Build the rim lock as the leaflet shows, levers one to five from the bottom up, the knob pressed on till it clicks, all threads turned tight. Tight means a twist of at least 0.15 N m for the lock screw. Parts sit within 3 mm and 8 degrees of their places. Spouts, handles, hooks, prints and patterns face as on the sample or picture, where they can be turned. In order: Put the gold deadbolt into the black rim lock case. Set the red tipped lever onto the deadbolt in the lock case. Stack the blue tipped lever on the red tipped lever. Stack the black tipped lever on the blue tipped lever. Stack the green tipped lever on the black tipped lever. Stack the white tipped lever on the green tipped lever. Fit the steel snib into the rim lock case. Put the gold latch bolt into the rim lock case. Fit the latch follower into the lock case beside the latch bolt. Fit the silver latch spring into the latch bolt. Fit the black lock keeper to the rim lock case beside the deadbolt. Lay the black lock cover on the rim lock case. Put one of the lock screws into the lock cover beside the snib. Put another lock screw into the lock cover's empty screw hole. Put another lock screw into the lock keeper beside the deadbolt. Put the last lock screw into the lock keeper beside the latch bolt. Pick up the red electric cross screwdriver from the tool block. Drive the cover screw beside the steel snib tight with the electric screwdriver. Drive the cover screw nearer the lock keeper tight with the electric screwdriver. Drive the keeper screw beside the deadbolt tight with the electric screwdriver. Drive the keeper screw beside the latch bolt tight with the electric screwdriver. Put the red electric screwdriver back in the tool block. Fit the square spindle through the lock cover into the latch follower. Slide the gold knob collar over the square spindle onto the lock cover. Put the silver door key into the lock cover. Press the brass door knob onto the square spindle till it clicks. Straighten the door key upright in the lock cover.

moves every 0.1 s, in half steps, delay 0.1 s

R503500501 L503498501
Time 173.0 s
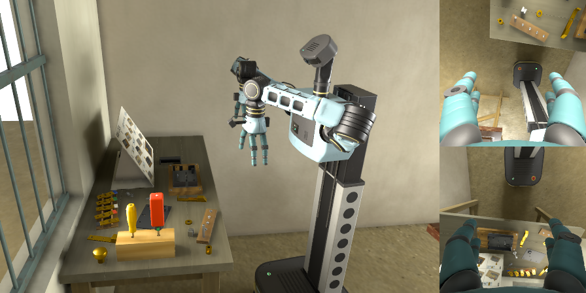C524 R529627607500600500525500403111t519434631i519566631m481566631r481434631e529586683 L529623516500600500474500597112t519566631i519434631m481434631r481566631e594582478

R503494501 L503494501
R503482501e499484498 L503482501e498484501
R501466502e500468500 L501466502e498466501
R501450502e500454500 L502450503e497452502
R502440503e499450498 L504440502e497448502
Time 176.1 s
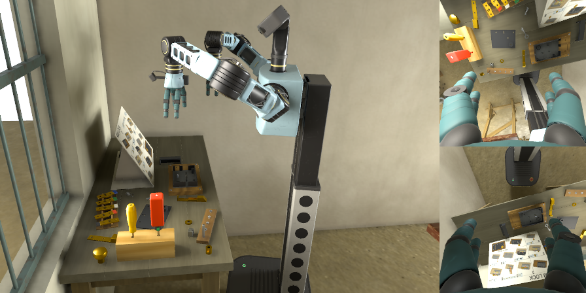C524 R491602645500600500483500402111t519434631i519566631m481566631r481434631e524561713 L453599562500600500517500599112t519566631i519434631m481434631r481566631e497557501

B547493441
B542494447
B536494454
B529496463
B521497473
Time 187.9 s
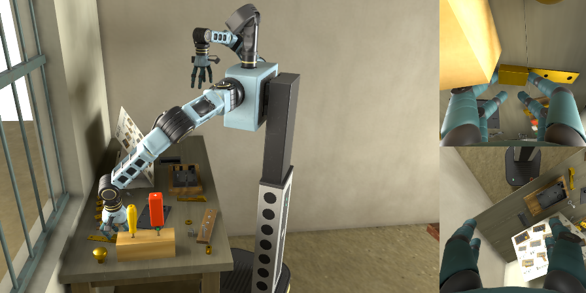C524 R480602670500600500462500408111t519434631i519566631m481566631r481434631e526561729 L412702508500598520400500505043t519530631i519470631m481485631r481515631e468595504

Lm500505500r500495500
Lm500505500r500495500
Lm500505500r500495500
Lm500505500r500495500
Lt500499500i500502500m500501500r500499500
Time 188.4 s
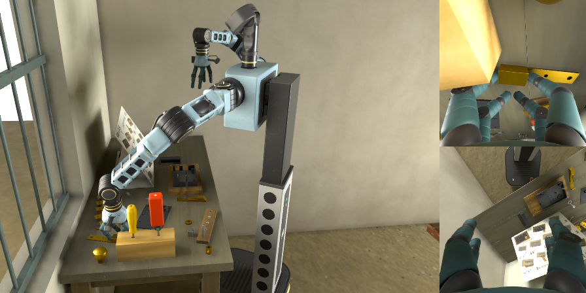C524 R480602670500600500462500408111t519434631i519566631m481566631r481434631e526561729 L412702508500598521400500505043t519530631i519470631m481492631r481508631e468595504

Lt500487496i500520494m500516491r500484491
Lt500475491i500536485m500530478r500469478
L503496501t500468486i500546474m500538467r500462467
L503486501t500470487i500545475m500537469r500463469
L504476502500502500500t500470487i500546474r500463468
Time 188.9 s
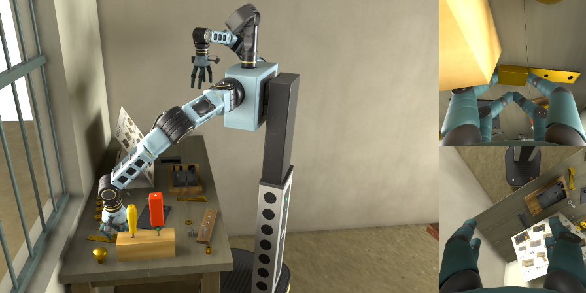C524 R480602670500600500462500408111t519434631i519566631m481566631r481434631e526561729 L412702508501598521400500505037t519526630i519473631m481495629r481505630e468595503

L507458510500508500500
L510448520500520500500
L515452538500540500500
L522464555500558500500
L525474567500572500500
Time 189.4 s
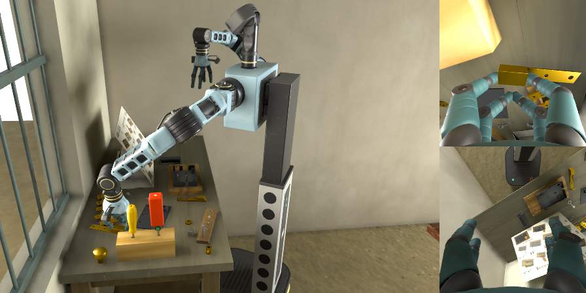C524 R480602670500600500462500408111t519434631i519566631m481566631r481434631e526561729 L415693514505598520403500526037t519526630i519473631m481495629r481505630e474594500

L525478572500576500500
L526480574500578500500
L528480572500578500500
L531480573500578500500
L529480574502578499500
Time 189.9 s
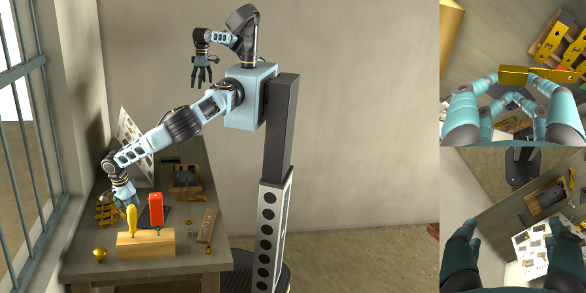C524 R480602670500600500462500408111t519434631i519566631m481566631r481434631e526561729 L420689530516598513435500576037t519526630i519473631m481495629r481505630e472593501

L529480574502578499500
L529480574502578499500
L528482572500578500500
L529484574500578500500
L529488574500578500500
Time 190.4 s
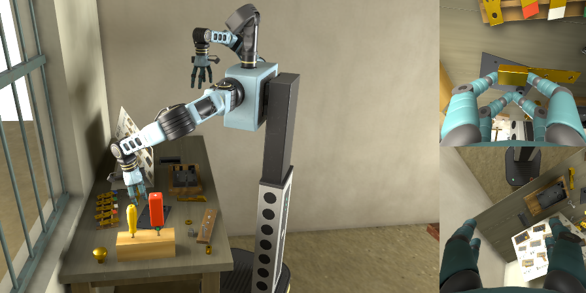C524 R480602670500600500462500408111t519434631i519566631m481566631r481434631e526561729 L426686546521598501491501600037t519526630i519473631m481495629r481505630e467593504

L530490576502578499500
L530492576502576499500
L530492576502576499500
L530492576500578500500
L532492575500578500500
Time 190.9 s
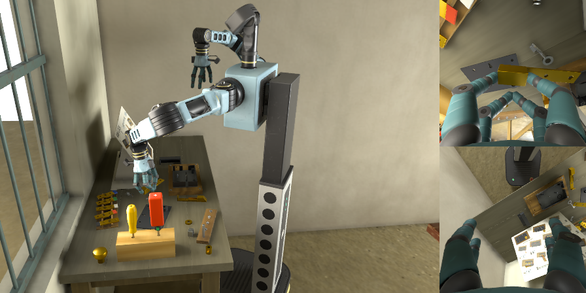C524 R480602670500600500462500408111t519434631i519566631m481566631r481434631e526561729 L432684563518598489550501587037t519526630i519473631m481495629r481505630e457593511

L532492575503578501500
L531492573502576499500
L531492573502576499500
L531494573500578500500
L531494573502578499500
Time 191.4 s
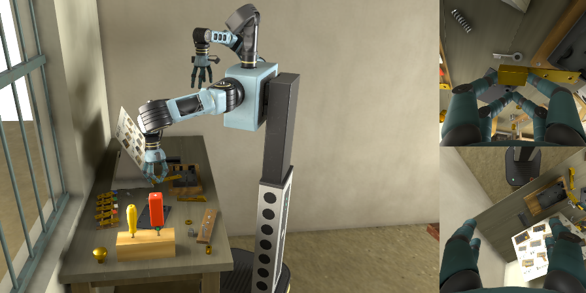C524 R480602670500600500462500408111t519434631i519566631m481566631r481434631e526561729 L439683579509598480590500543037t519526630i519473631m481495629r481505630e447594523

L531492573502578499500
L532492575502576499500
L533492572500578500500
L533492572502578499500
L533492572502578499500
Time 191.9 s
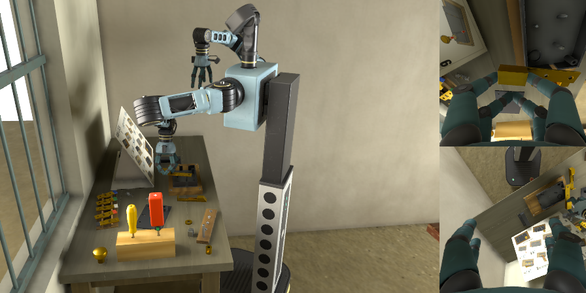C524 R480602670500600500462500408111t519434631i519566631m481566631r481434631e526561729 L445682595496598478599500483037t519526630i519473631m481495629r481505630e439595539

L531492573502576499500
L530494571502576499500
L530494571502578499500
L531494570502578499500
L531492570500578500500
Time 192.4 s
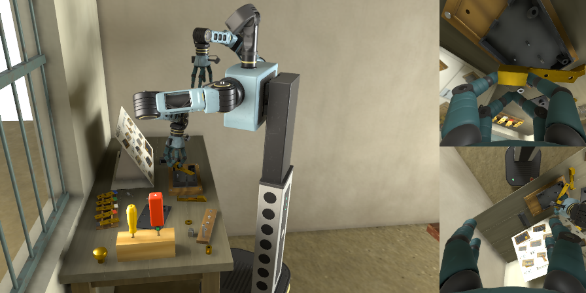C524 R480602670500600500462500408111t519434631i519566631m481566631r481434631e526561729 L451681612485598485571499430037t519526630i519473631m481495629r481505630e436595555

L530492569500576500500
L528492568502574499500
L527496564502570499500
L522508548502554499500
L516520532500538500500
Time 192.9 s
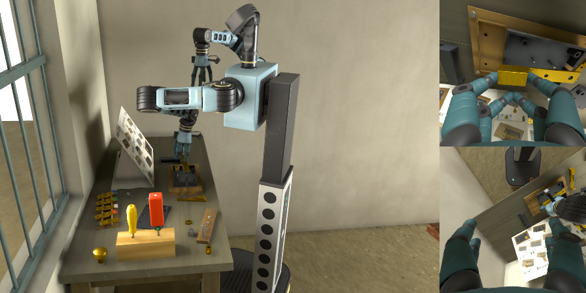C524 R480602670500600500462500408111t519434631i519566631m481566631r481434631e526561729 L457681627480598494524499403037t519526630i519473631m481495629r481505630e436594569

L508524516500520500500
L503520505t500471488i500546473
L502512499
L502504496502500499500
hold
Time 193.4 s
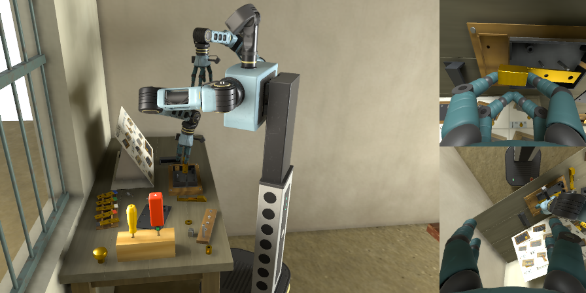C524 R480602670500600500462500408111t519434631i519566631m481566631r481434631e526561729 L457685629479598496515500401037t519526630i519473631m481495629r481505630e436596572

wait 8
L501498497
hold
hold
hold
L502500496501496502500
L504504495503492501500
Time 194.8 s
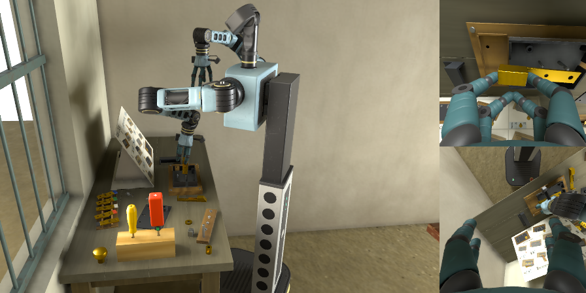C524 R480602670500600500462500408111t519434631i519566631m481566631r481434631e526561729 L457685629479598497516500401037t519526630i519473631m481495629r481505630e436596571

L506508494504492502500
L505512497503492501500
L503516498501496502500
L502520499
L502522499
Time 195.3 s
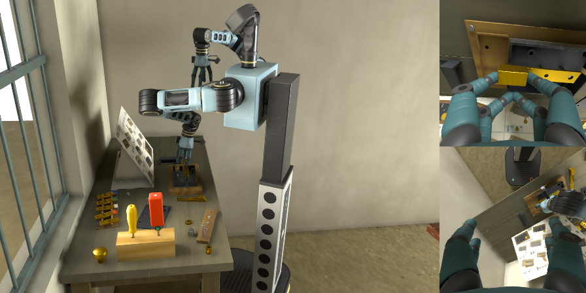C524 R480602670500600500462500408111t519434631i519566631m481566631r481434631e526561729 L458688628478598497520502402037t519526630i519473631m481495629r481505630e436599571

L503522498
L502520499
L503522498
L503518498
L503516498
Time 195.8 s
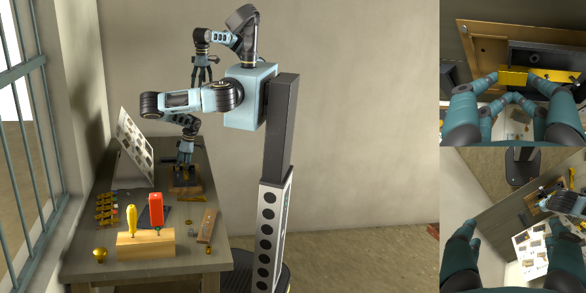C524 R480602670500600500462500408111t519434631i519566631m481566631r481434631e526561729 L458694628478598497520502402037t519526630i519473631m481495629r481505630e437602572

hold
hold
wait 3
L503500498t500485496i500526491m500521487r500479487
Lt501500500i500501500m500501500r500501500
Lt500502500i500498500m500498500r500502500
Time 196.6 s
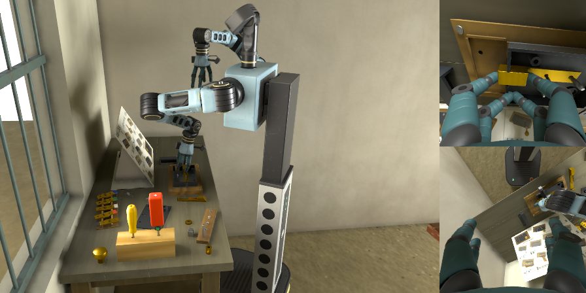C524 R480602670500600500462500408111t519434631i519566631m481566631r481434631e526561729 L458695628478598497520502402038t519527630i519472631m481495630r481505630e437603573

Lt500504500i500497500m500496500r500503500
Lt499509500i500492499m500485500r500514500
Lt500509501i500491500m500473501r500522501
Lt500503501i500495500m500471500r500520501
Lt500496500i500502500m500481499
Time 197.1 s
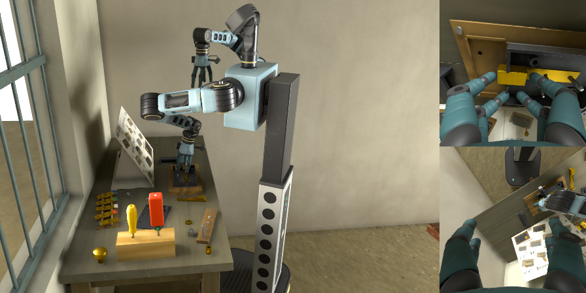C524 R480602670500600500462500408111t519434631i519566631m481566631r481434631e526561729 L458695628478598497520502402057t519536631i519463631m481476631r481522631e437603573

L500494500t500495500i500506500m500495500r500506500
L500484500m500503501
L501466497500498500500t500490500i500510500m500512501r500488500
L498446494500496500500t500488500i500512500m500512500r500488500
L491444479502480499500t500488500i500512500m500512500r500488500
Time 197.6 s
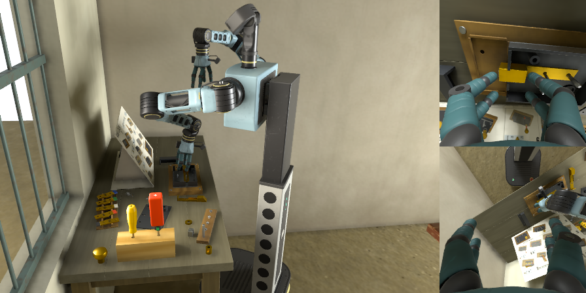C524 R480602670500600500462500408111t519434631i519566631m481566631r481434631e526561729 L458691628478598497521502402040t519527631i519471631m481471631r481525631e437600571

L477462458502458499500t500495500i500510500m500510500
L466482436502438496500t500496500i500505500m500505500
L459494426502428496500t500499500i500501500m500501500
L457498423502424496500t500492498i500510497m500510497r500489496
L457500423503422498500t500499500i500501500m500501500r500499500
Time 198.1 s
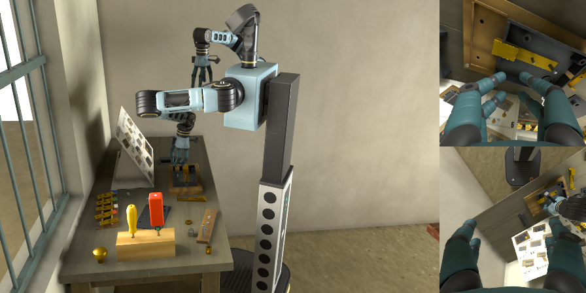C524 R480602670500600500462500408111t519434631i519566631m481566631r481434631e526561729 L451685617483598492556503417020t519517631i519482631m481481631r481516631e436597556

L458500425503422498500t500494498i500511496m500511496r500490496
L458500425502424496500t500503501i500498501m500498501r500505501
L458500425502424496500
L457500423502424496500i500495502
L459500422502424499500r500503501
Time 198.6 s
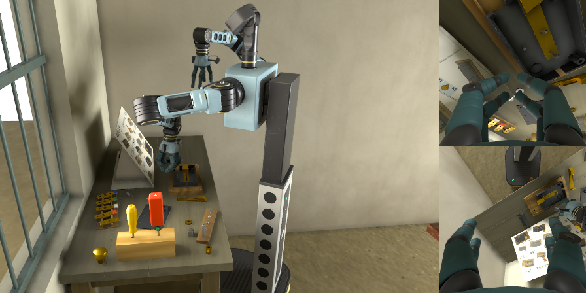C524 R480602670500600500462500408111t519434631i519566631m481566631r481434631e526561729 L442685600493599487593502464014t519516631i519486630m481485630r481514630e440597537

L459500422503424501500e530490433
L460500424503424501500
L458498425504424502500
L458498425504424502500
L457498423504424502500
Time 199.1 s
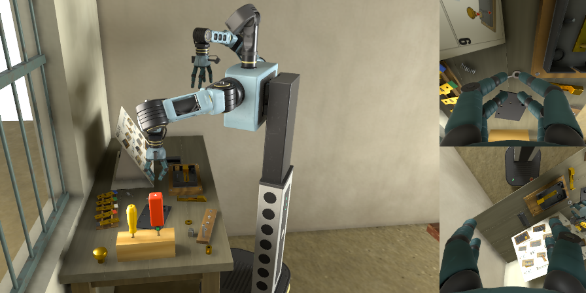C524 R480602670500600500462500408111t519434631i519566631m481566631r481434631e526561729 L432685583501599488597502522017t519517631i519484631m481484631r481516631e448595522

L460500424504424502500
L460500424504424502500
L458500425504424502500
L455500427502424503500
L451500432502424503500
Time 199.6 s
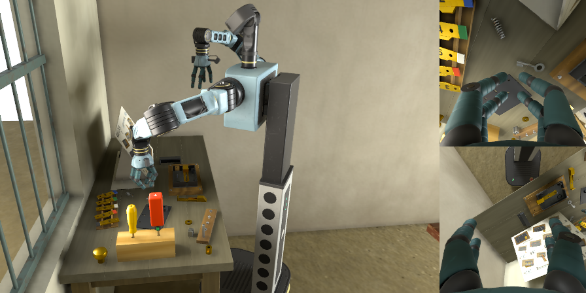C524 R480602670500600500462500408111t519434631i519566631m481566631r481434631e526561729 L423685566506600494568501574017t519517631i519484631m481484631r481516631e457595512

L447502434502424506500
L442504440502424506500
L440506444500424507500
L437508448499424506500
L433508448499424506500e484502515
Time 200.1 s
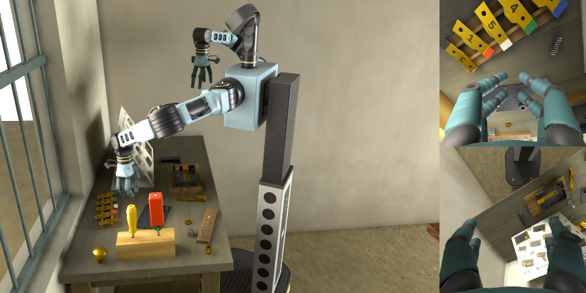C524 R480602670500600500462500408111t519434631i519566631m481566631r481434631e526561729 L410687552505600498514501599017t519517631i519484631m481484631r481516631e459595510

L434508450499426506500e480500518
L434508450500426507500e481502519
L441508453500432507500e481504519
L450508461499440506500e478510521
L464514471498456504500e483508521
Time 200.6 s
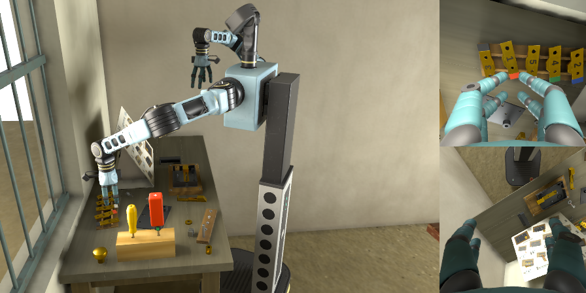C524 R480602670500600500462500408111t519434631i519566631m481566631r481434631e526561729 L395689540502600500459500591017t519517631i519484631m481484631r481516631e455596514

L479516485498476504500e485512517
L491516494499490503500
hold
hold
hold
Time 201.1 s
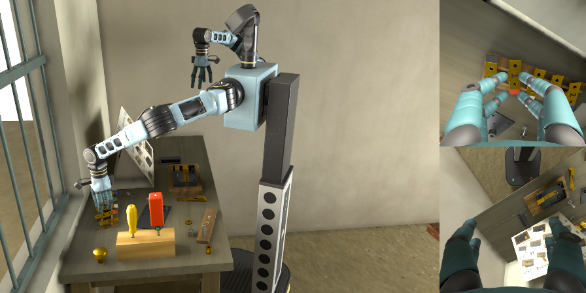C524 R480602670500600500462500408111t519434631i519566631m481566631r481434631e526561729 L391692537500600500445500584017t519517631i519484631m481484631r481516631e453597516

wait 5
L504498502
hold
L504496502
L504496502
hold
hold
L500504500500502500500t500506500i500493500m500493500r500507500
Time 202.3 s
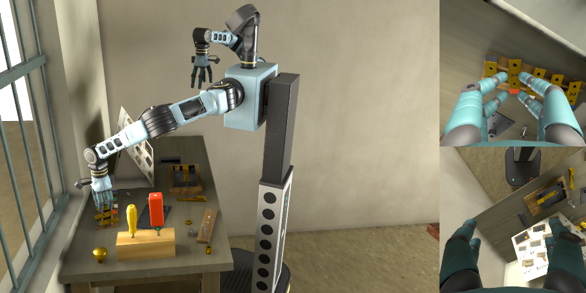C524 R480602670500600500462500408111t519434631i519566631m481566631r481434631e526561729 L391692538500600500445500584017t519517631i519484631m481484631r481516631e453597516

L497510499500506500500t500508500i500491500m500491500r500509500
L492520498500512500500t500507500
L490526499500516500500
L492524498498514501500
L493518497499512503500
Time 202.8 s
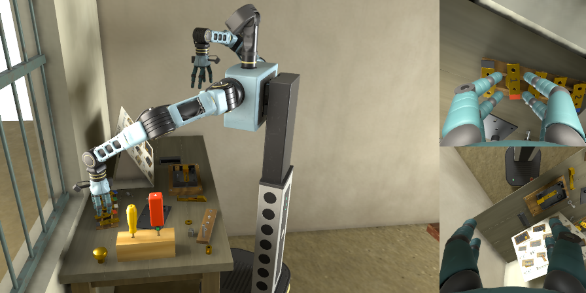C524 R480602670500600500462500408111t519434631i519566631m481566631r481434631e526561729 L389697537501600500452500588034t519525631i519475631m481475631r481525631e451600519

hold
L500504500
L503508501500500500500
L503514501
L503520501
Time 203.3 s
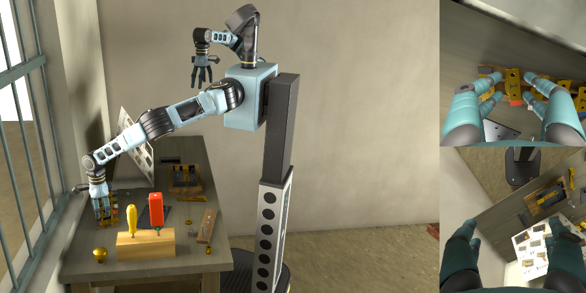C524 R480602670500600500462500408111t519434631i519566631m481566631r481434631e526561729 L388699537500600500455500589034t519525631i519475631m481475631r481525631e450601521

L501520502
L503514501
L504506502
hold
Lt500495500i500505500m500505500r500495500
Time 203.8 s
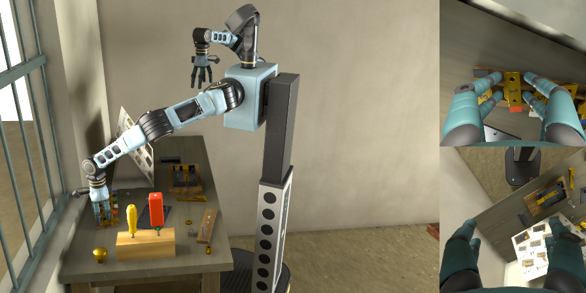C524 R480602670500600500462500408111t519434631i519566631m481566631r481434631e526561729 L388702537500600500455500589034t519525631i519475631m481475631r481525631e449603522

hold
Lt500495500i500505500m500505500r500495500
Lt500495500i500505500m500502500r500498500
Lt500495500i500505500m500499500r500501500
Lt500497500i500500501
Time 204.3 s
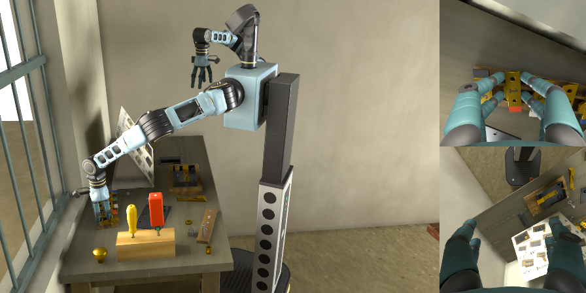C524 R480602670500600500462500408111t519434631i519566631m481566631r481434631e526561729 L388702537500600500455500589021t519518631i519481631m481478631r481522631e449603522

Lt500496498i500508497m500509497r500491497
Lt500491496i500517493m500517494r500483494
L503496501t500487495i500523490m500523492r500478492
L503488501t500487495i500521491m500521492
L504478502
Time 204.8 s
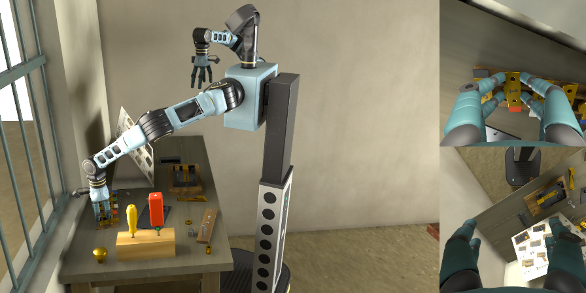C524 R480602670500600500462500408111t519434631i519566631m481566631r481434631e526561729 L388702537500600500455500589018t519517631i519483631m481480631r481520630e450603522

L510462508500498500500
L521452517500492500500
L544456538500482500500
L568470561500472500500
L585480579500464500500
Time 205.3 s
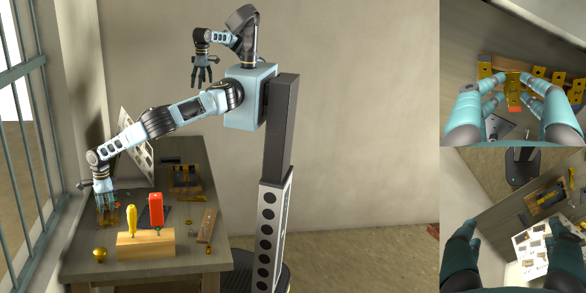C524 R480602670500600500462500408111t519434631i519566631m481566631r481434631e526561729 L394694543500600500447500585018t519517630i519482631m481480631r481520631e454598515

L592484586500460500500
L594486586502458499500
L597488587502458499500e504492495
L597488587501458497500
L596486588501460497500
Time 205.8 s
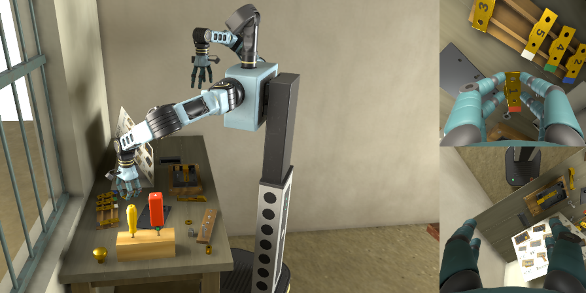C524 R480602670500600500462500408111t519434631i519566631m481566631r481434631e526561729 L415691562499600500423499564018t519517630i519482631m481480631r481520631e457595512

L596486588501460497500
L597486587502460499500
L596488585502458499500
L594488586502458499500
L594488586501458497500
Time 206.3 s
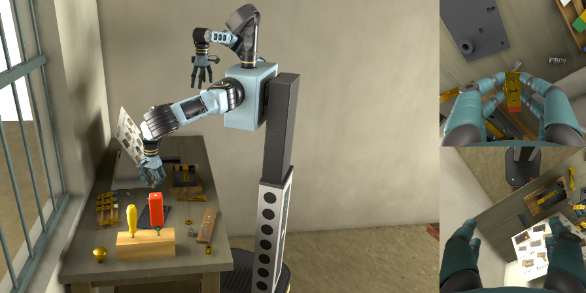C524 R480602670500600500462500408111t519434631i519566631m481566631r481434631e526561729 L435688581499600500407499537018t519517630i519482631m481480631r481520631e453597516

L594486586502460499500e459516558
L594486586502460499500e457518569
L593486585500460500500
L591486581502460499500
L583490572502464499500
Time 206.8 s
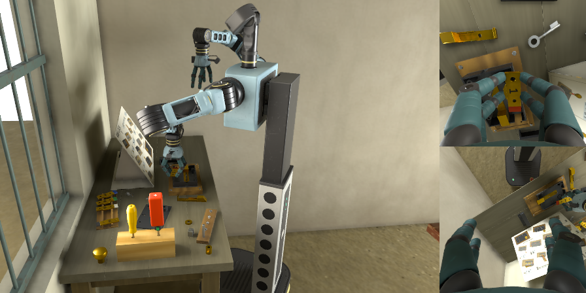C524 R480602670500600500462500408111t519434631i519566631m481566631r481434631e526561729 L456686600499600499400499506018t519517630i519482631m481480631r481520631e444602531

L562504555502472499500
L542518535501482497500
L521524517
L509520506
L504512499
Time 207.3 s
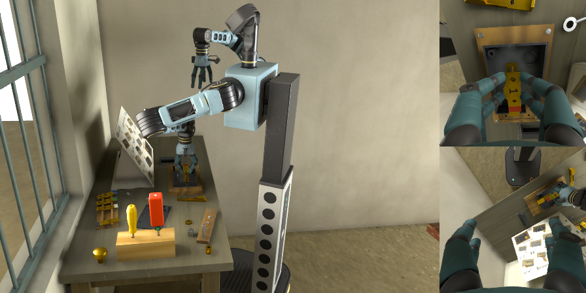C524 R480602670500600500462500408111t519434631i519566631m481566631r481434631e526561729 L465689609500600499400500493018t519517630i519482631m481480631r481520631e441608541

hold
hold
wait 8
L499500498
hold
hold
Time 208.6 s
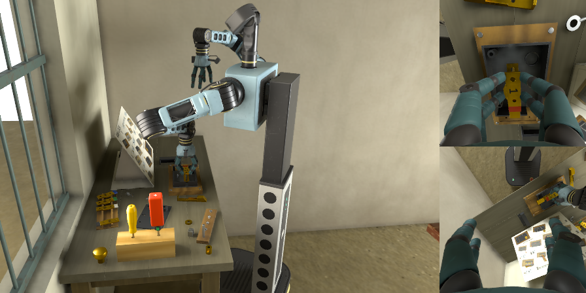C524 R480602670500600500462500408111t519434631i519566631m481566631r481434631e526561729 L464689608501600500400501493018t519517630i519482631m481480631r481520631e441609540

L502500499
hold
hold
L505504497501500502500
L507510496502502503500
L507518496
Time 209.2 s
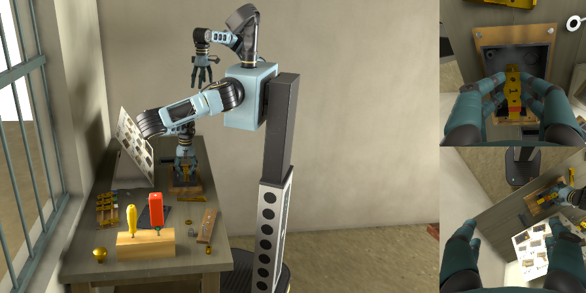C524 R480602670500600500462500408111t519434631i519566631m481566631r481434631e526561729 L465690608500600500400500493018t519517630i519482631m481480631r481520631e442609540

L505524497e501508504
L502526499e498506508
L502526499
L502524499
L502520499
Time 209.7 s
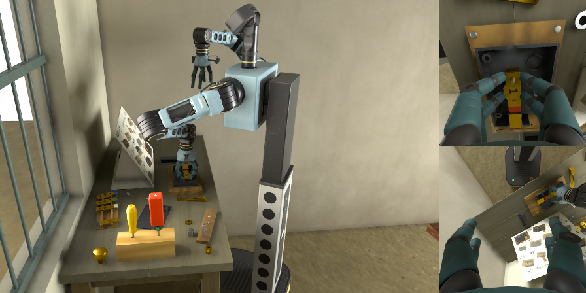C524 R480602670500600500462500408111t519434631i519566631m481566631r481434631e526561729 L465696608499600500400499494018t519517630i519482631m481480631r481520631e442611542

hold
L502504499
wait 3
Lt500494498i500510497m500511497r500490497
Lt500501500i500500501m500501500r500500499
Lt500502500i500498500m500498500r500502500
Lt500503500i500496500m500496500r500503500
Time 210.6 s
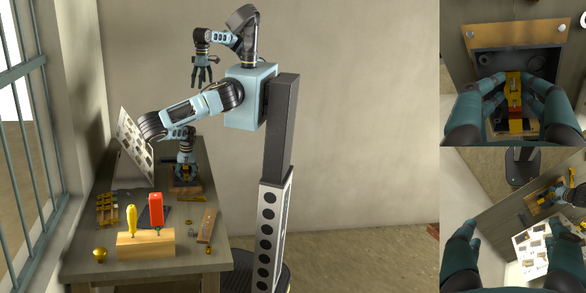C524 R480602670500600500462500408111t519434631i519566631m481566631r481434631e526561729 L465698608499600500400499494021t519519631i519482631m481479631r481522631e442612542

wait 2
Lt500501500i500497500m500497500r500499500
Lm500497500r500499500
L502496499m500496500
L502488499i500498500
L502472499i500499500
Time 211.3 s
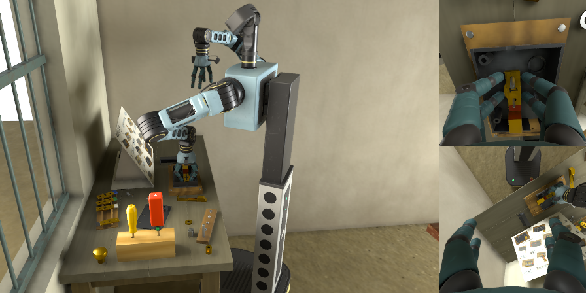C524 R480602670500600500462500408111t519434631i519566631m481566631r481434631e526561729 L465697608499600501400499494028t519522631i519478630m481477630r481523631e442611541

L501452497i500501500
L485446484500506500500t500496501i500504501m500503501r500496501
L458454461500516500500t500496500m500509500r500496500
L434468438500526500500t500496500i500504500m500504500r500495500
L418480425500532500500i500504500m500505500r500496500e530450418
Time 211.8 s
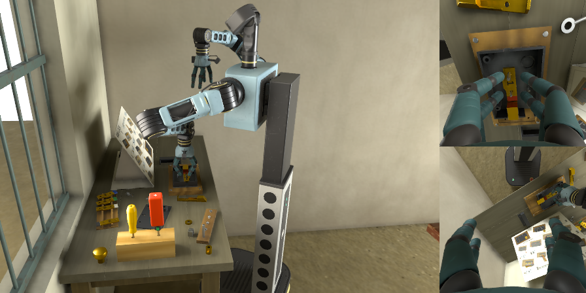C524 R480602670500600500462500408111t519434631i519566631m481566631r481434631e526561729 L460688604499600501400499500022t519518631i519480631m481479631r481520631e444604532

L411486422500536500500i500503499m500502499r500498499
L404490426498536501500t500494498i500509497m500509497r500491497
L400492434498536501500t500498499i500503499m500502499r500497499
L394494440498536501500t500494498i500509497m500509498r500491497
L391496447498536501500t500503501i500497502m500498502r500504502
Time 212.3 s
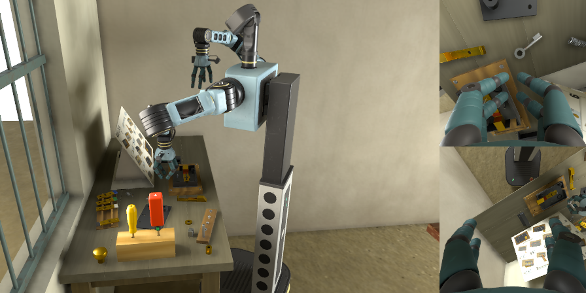C524 R480602670500600500462500408111t519434631i519566631m481566631r481434631e526561729 L439685587500600501404500526011t519514630i519487629m481485629r481513629e451597518

L389498451498536501500
L387500454498536501500m500496502
L386500460499536503500
L383502471499536503500r500501500e474498534
L382506479499536503500i500499500e467500545
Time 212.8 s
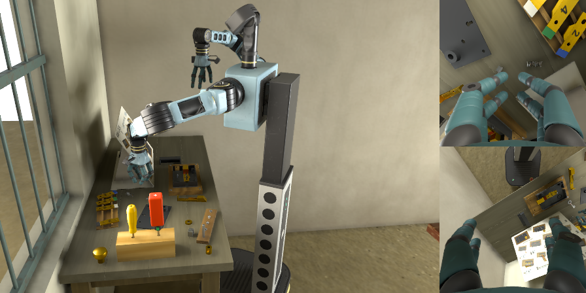C524 R480602670500600500462500408111t519434631i519566631m481566631r481434631e526561729 L413685577501600501414500552016t519516631i519484631m481484631r481516631e450596520

L383510488499536503500
L384512494498536504500
L396514498498532504500
L413516499499526503500
L441518500499520503500
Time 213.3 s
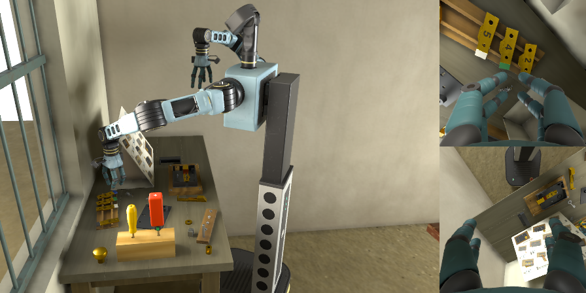C524 R480602670500600500462500408111t519434631i519566631m481566631r481434631e526561729 L388688574500600500431500572017t519516631i519484631m481484631r481517631e442599534

L469520501
L489518502
hold
hold
hold
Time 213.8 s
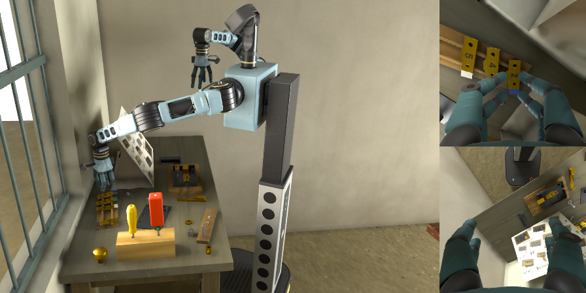C524 R480602670500600500462500408111t519434631i519566631m481566631r481434631e526561729 L381692574500600500436500577017t519516631i519484631m481484631r481517631e440602538

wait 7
L503496501
hold
hold
hold
L499504498500504500500t500504500i500496500m500496500r500504500
